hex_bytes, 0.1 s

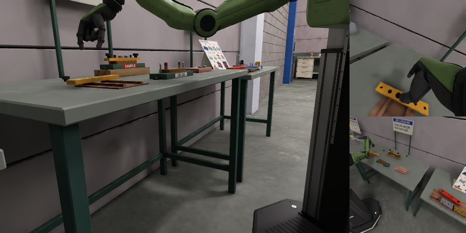R -272 -43 807, -10 96 -26, -93 0 37, 34, tips 15 13 124, 15 80 125, 6 44 74, -10 40 66. Base. Camera 944, -1 24 97, 100 2 0

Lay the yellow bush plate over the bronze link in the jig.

7DE806847800800800A63800800800800800800800800800800800800800800800
